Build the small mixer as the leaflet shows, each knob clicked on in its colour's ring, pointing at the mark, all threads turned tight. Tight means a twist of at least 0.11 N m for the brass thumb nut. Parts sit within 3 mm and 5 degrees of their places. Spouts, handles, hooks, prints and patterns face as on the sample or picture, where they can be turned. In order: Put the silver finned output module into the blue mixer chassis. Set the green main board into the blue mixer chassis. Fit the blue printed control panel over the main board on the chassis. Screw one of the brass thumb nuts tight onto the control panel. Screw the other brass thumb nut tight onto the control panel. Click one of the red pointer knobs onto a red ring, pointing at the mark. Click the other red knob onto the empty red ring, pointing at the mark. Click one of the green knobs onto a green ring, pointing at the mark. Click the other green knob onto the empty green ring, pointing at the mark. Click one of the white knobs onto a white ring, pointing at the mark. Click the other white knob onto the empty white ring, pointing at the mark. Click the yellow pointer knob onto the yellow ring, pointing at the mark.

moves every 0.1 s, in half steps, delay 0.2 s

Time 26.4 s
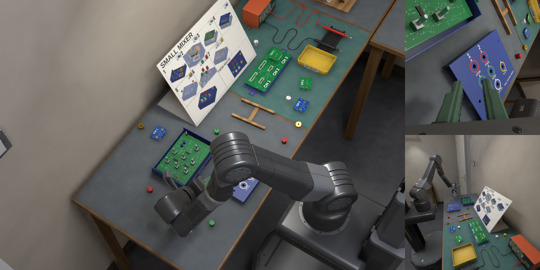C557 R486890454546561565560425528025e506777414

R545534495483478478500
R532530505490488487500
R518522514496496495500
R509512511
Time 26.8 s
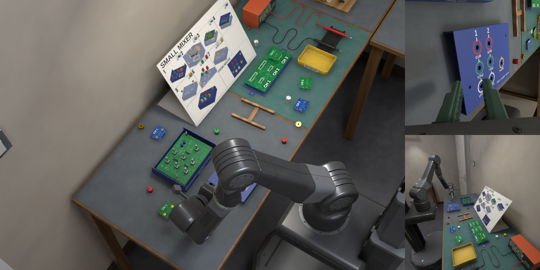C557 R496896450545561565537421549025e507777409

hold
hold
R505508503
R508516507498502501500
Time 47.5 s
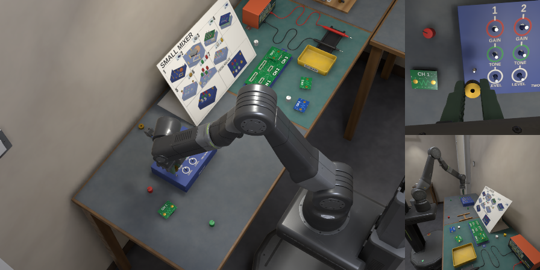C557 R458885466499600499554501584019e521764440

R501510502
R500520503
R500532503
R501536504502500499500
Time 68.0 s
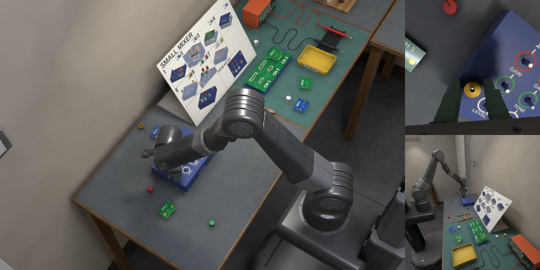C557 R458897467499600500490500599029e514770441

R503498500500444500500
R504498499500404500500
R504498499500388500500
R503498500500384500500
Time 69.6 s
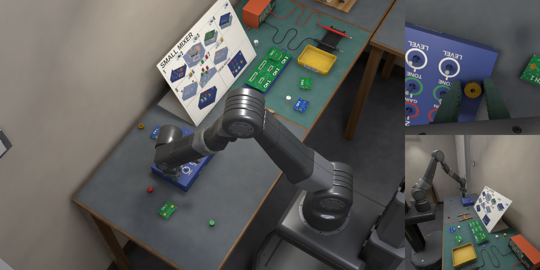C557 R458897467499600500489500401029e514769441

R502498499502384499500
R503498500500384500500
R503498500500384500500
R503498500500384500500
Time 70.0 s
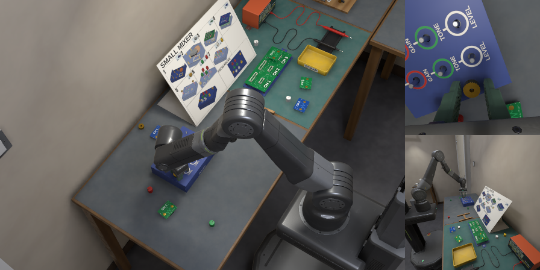C557 R458897467500600500569501428029e514769441

R502498499500384500500
R503498500500384500500
R503498500500384500500
R501498502500384500500
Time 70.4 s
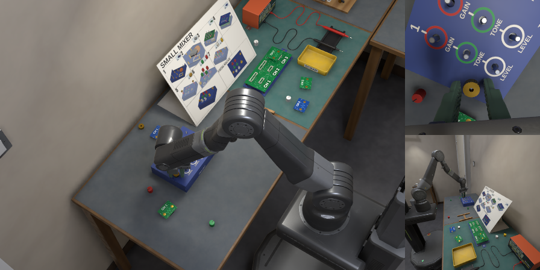C557 R458897467500600500600500508029e514769441

R500500500500384500500
R502500499500394500484
R503498500500436500500
hold
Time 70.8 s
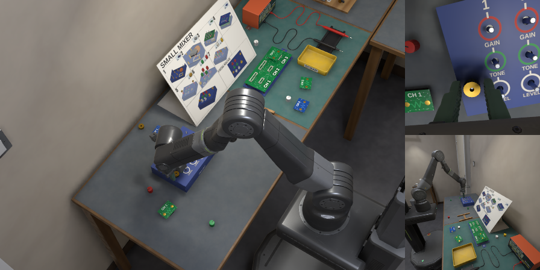C557 R458897467500600500558500581029e514769441

hold
hold
R503498500500500500500
hold
R503498500500500500504
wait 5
R503498500500550500500
R503498500500598500500
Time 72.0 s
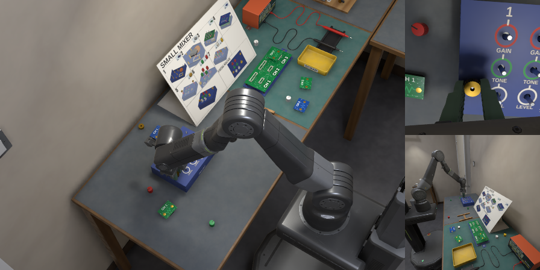C557 R458897467500600500543500590020e514769441

R503498500500614500500
R503498500500616500500
R504498502500616500500
R504498502501616502500
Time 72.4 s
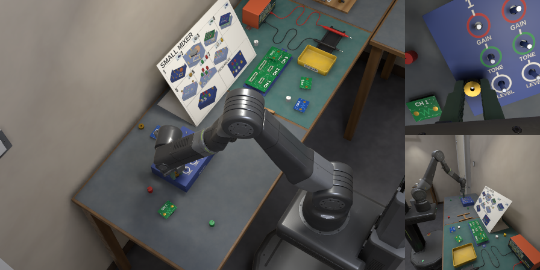C557 R458897467500600500585500552020e514769441

R504498502501616502500
R504498502500616500500
R504498502500616500500
R506498501500616500500
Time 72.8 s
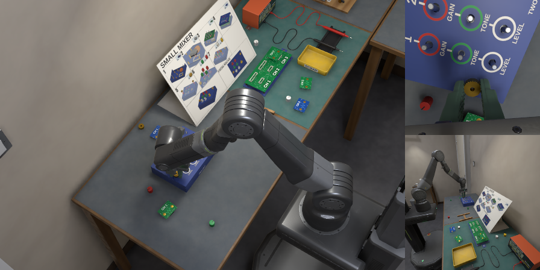C557 R457897467499600501595501468020e514769441

R504498499500616500500
R504498499500616500500
R503498500500616500504
R503498500498616501500
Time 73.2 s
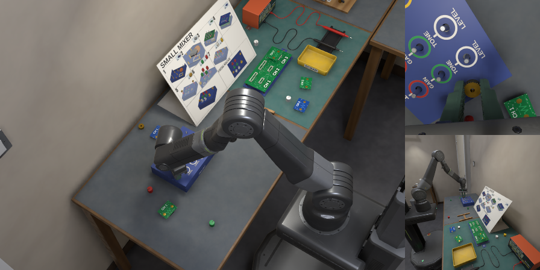C557 R458897467499600501535501406019e514769441

R503498500498616501500
R503498500500616500500
R503498500500616500500
R503498500500616500500
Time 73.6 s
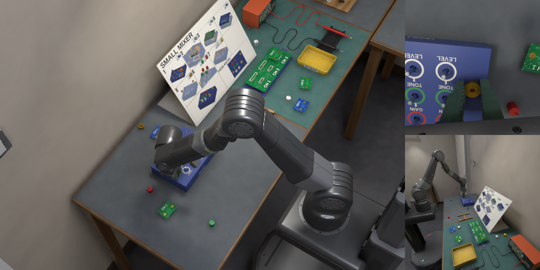C557 R458897467499600500450500413019e514769441

R503498500500616500500
R503498500500616500500
R504498502500616500500
R506498501500616500500
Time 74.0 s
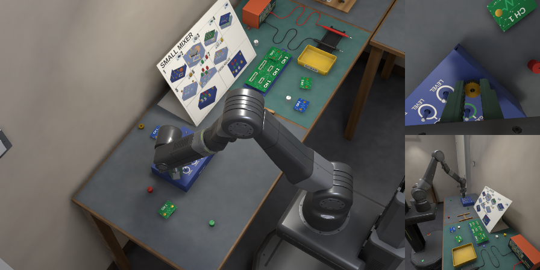C557 R458897467500600500401500483019e514770441

R506498501500616500500
R506498501500616500500
R506498501500618500500
R506498501500610500500
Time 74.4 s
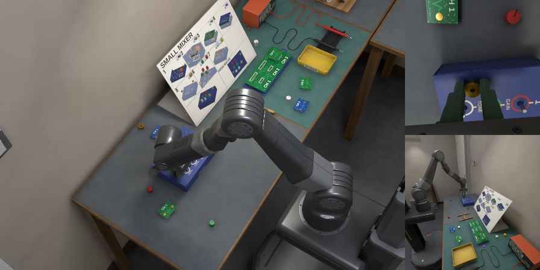C557 R457897467500600500424500565019e514770441

R506498501500568500500
hold
hold
hold
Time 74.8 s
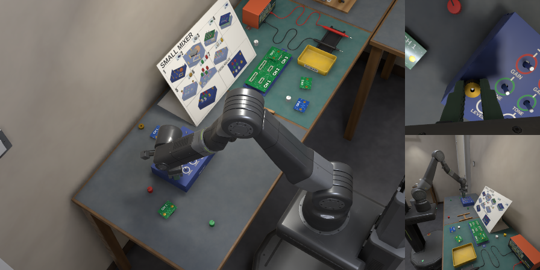C557 R457897467499600500487500599019e514769441

R503498500500500500500
hold
hold
hold
R503498500500500500500
hold
hold
hold
R503498500500500500510
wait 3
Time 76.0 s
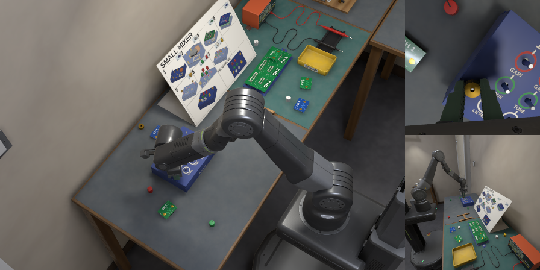C557 R457897467499600500489500599019e514770441

hold
hold
R503498500500488500500
R503500500500444500500
R504500499500402500500
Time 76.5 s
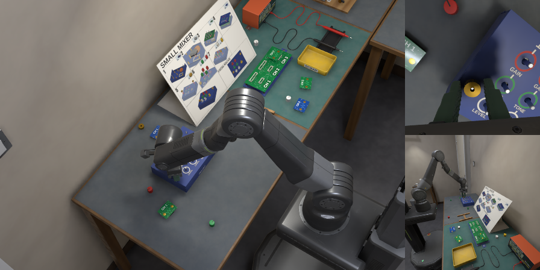C557 R458897467499600500489500599029e514770441

R504498499500386500500
R503498500500384500500
R503498500500384500500
R503498500500382500500
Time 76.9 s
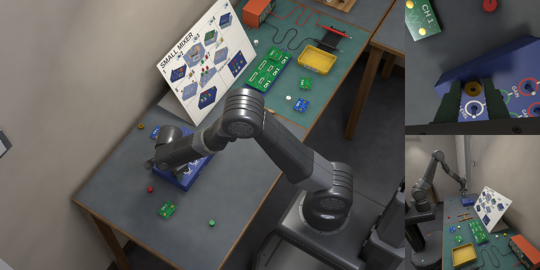C557 R458898467500600500434500575029e514770441

R502498499500382500500
R502498499500384500500
R503500500500384500500
R503500500500382500500
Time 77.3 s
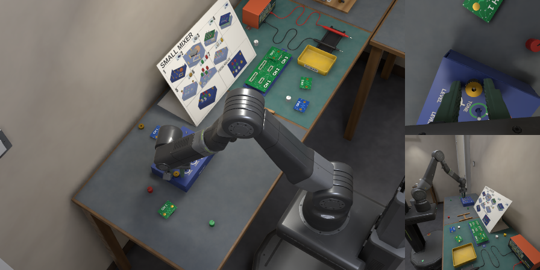C557 R458897467500600500400500496029e514769441

R503498500500382500500
R503498500500382500500
R501498502500384500500
R500498500500384500500
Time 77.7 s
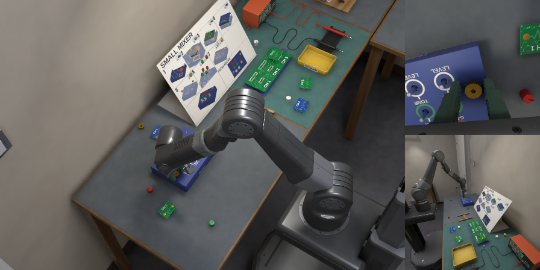C557 R458898467500600500441500420029e514769441

R502498499500382500500
R503498500500382500500
R503498500500384500500
R503498500500384500500
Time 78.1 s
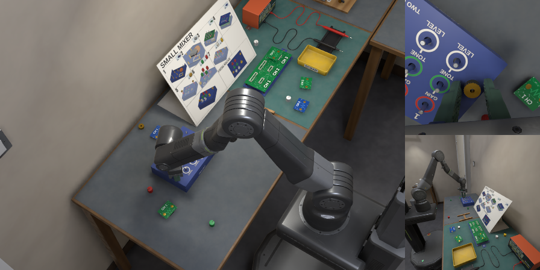C557 R458898467499600500525500403029e514769441

R502498499500382500500
R502500499500382500500
R503500500500382500500
R503498500500384500500
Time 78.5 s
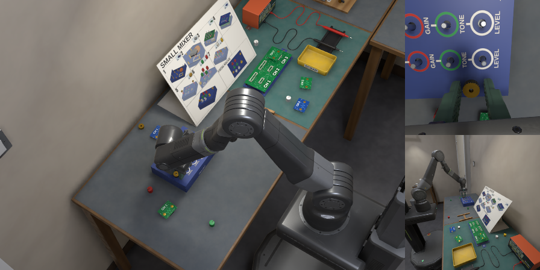C557 R458897467499600500591501458029e514769441

R503498500500384500500
R501498502500394500484
R501498502500436500500
hold
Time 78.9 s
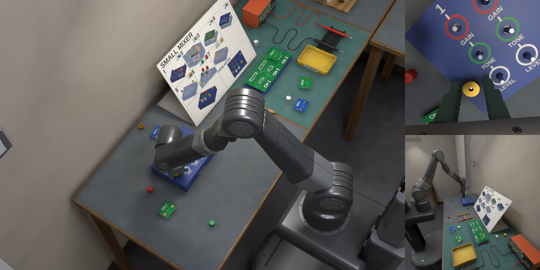C557 R458898467500600500590500544029e514769441

hold
hold
hold
hold
hold
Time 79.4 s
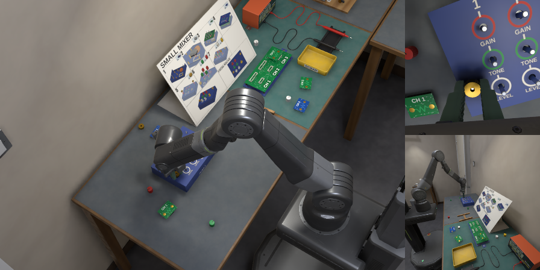C557 R458897467500600500574500567019e514770441

R504500499500548500500
R504500499501598502500
R503500500501616502500
R503500500500618500500
R503500500500618500500
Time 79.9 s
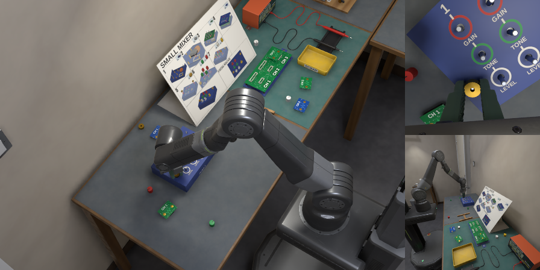C557 R458897467499600501596501527019e514769441

R503498500500618500500
R503498500500618500500
R503498500500618500500
R503498500500618500500
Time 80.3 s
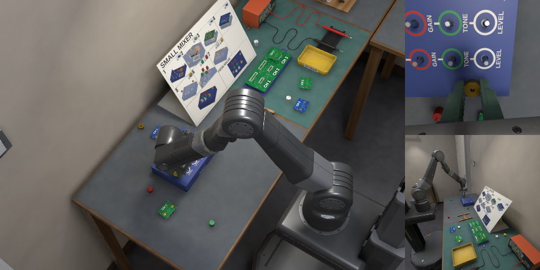C557 R458898467500600501581501442019e514770441

R503498500500616500500
R503498500501616502500
R503498500501618502500
R503498500500618500500
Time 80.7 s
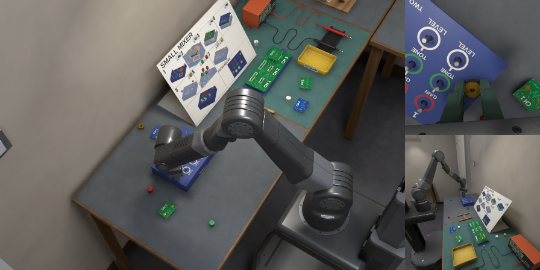C557 R458898467500600500517500401019e514770441

R503498500500618500500
R503498500500618500500
R503498500501618502500
R503498500501618502500
